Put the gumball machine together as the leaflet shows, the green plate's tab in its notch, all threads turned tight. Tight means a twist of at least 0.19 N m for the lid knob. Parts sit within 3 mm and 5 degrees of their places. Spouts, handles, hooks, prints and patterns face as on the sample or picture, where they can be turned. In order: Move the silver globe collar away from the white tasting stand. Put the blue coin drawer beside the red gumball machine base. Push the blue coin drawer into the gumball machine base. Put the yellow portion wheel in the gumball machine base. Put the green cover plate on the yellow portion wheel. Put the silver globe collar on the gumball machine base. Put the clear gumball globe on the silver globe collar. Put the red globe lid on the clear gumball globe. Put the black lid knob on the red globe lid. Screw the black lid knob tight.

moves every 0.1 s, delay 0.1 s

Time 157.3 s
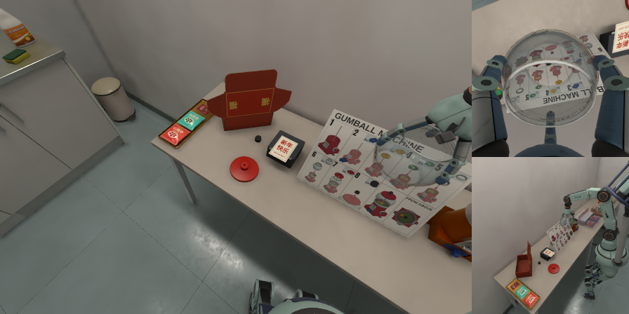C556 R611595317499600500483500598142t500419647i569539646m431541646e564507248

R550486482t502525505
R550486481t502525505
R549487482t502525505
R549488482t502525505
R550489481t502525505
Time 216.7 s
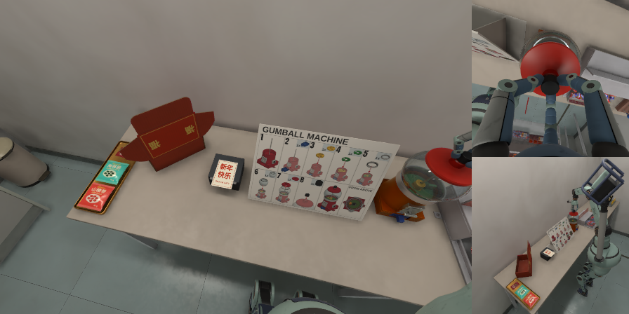C556 R649606320499600501585501447024t500480646i517511646m485510646e588522263

R498499501500555501500
R498499502500554501500
R499499502500555501500m516486488
R499499502500555501500
R499499502500554500500
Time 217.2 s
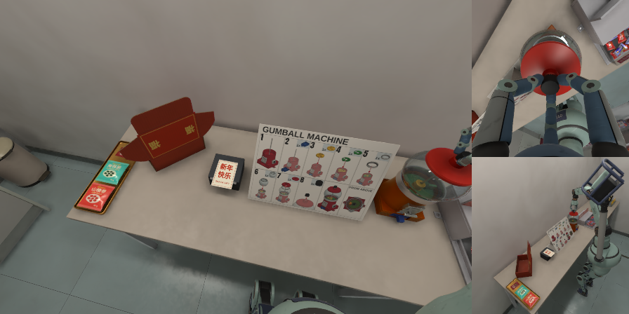C556 R649606320499600501497501400024t500479647i518510646m485510646e588522262

R500499501500550500500
R500499501500533500500m515486489
hold
hold
hold
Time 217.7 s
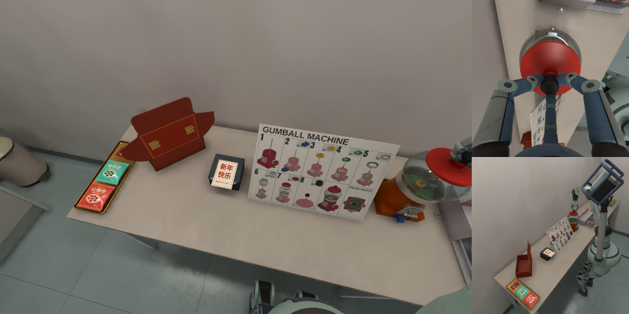C556 R649606320499600501442500419024t500479647i518510646m485509646e588522262

R500499501500498500500t500509497i491492495m508493496
R500500500500497500500t500499500i499500500m501500500
R500500500500495501500t500498500i502501500m498501500
R500500501500493501500t500497500i503501500m497502500
R500501501500489500500m498501499
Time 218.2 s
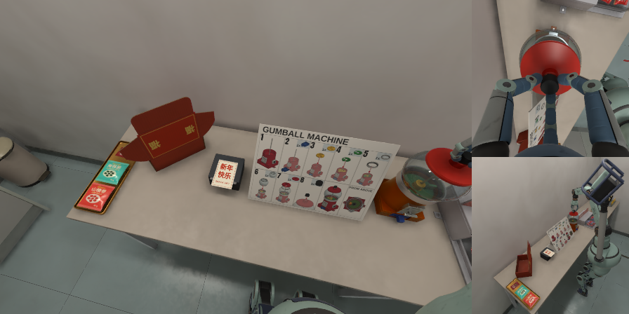C556 R649606320499600501447500415028t500476647i519511646m484510646e588522262

R500501500500483500500
R500500500501469500500i501500500
R500500500501455500500
R500500499500449499500
R500500500500446499500
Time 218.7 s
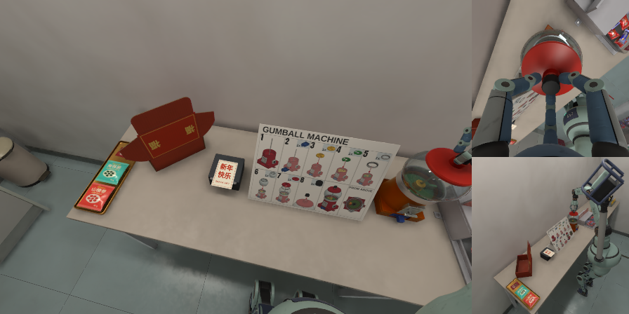C556 R649606320499600501501501400032t500475647i521512646m482511646e588522262

R500500500501447500500m498501501
R500500500501446500500m497501501
R500500500500447499500
R500500500500447499500
R500500500501447500500
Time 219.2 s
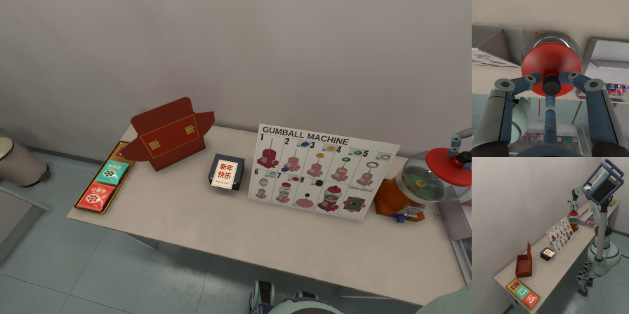C556 R649606320499600501585501447033t500475647i522512646m480512646e588522262

R500500500501446500500
R500500500500446500500i500501500
R500500500500447499500t500500499
R500500500501448499500m499500500
R500500500501447500500
